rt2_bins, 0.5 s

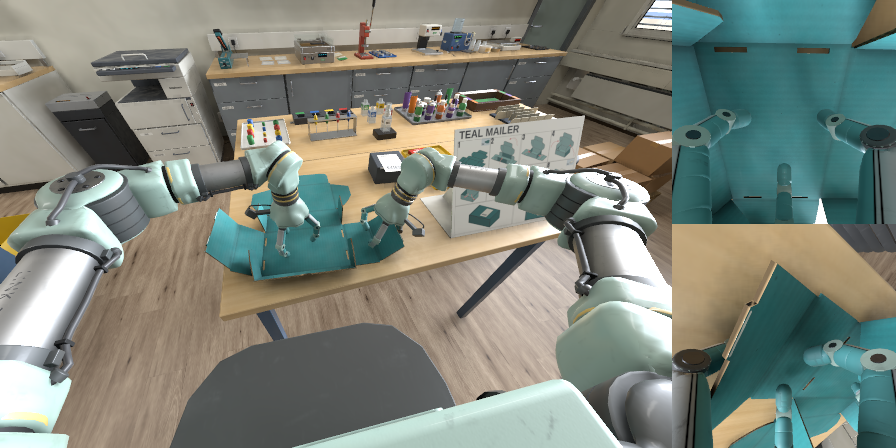R 503 -203 16, 1 38 -93, 3 92 38, 45, tips 0 -31 133, 26 15 133, -26 15 133. L 524 18 30, 0 0 -100, 88 47 0, 81, tips 0 48 147, 42 -24 147, -42 -24 147. Base. Head -11 46. Camera 106 -17 513, 68 -13 -72, -19 -98 0

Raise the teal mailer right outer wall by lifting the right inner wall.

0 128 128 128 128 128 128 174 128 128 128 128 128 128 128 128 128 127 132 112 128 128 128 110 128 128 128 128 128 128 128 128 128 128 128 128 128 128
